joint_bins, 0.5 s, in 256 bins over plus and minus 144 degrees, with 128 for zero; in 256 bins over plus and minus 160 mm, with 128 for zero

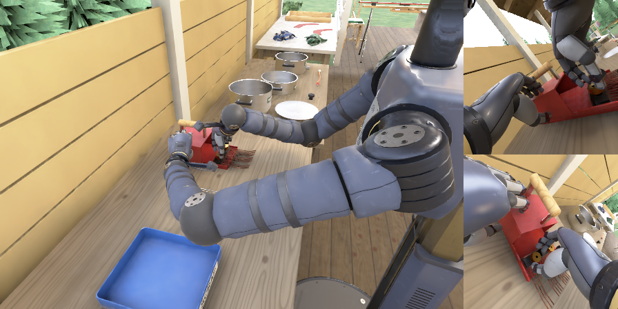R joints 36 8 -42 96 -10 -114 77, 555 -119 50, 2 -1 -100, 68 -73 3, 33, tips 15 23 124, 24 71 125, 6 71 125, -10 40 66, -21 39 60. L joints 64 21 -91 64 22 19 46, 651 -67 67, 35 -63 -69, -32 61 -72, 48, tips 15 -15 124, 21 -78 126, 4 -78 125, -12 -79 122, -28 -81 109. Torso joints 736. Base. Camera 157 630 628, 35 -74 -57, -91 -42 0

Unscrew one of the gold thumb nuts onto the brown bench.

128 128 128 128 128 128 129 64 128 131 128 128 125 128 128 124 128 128 128 128 128 128 128 128 128 128 128 128 128 128 89 128 128 128 128 128 127 128 128 128 128 128 128 128 128 128 128 128 128 128
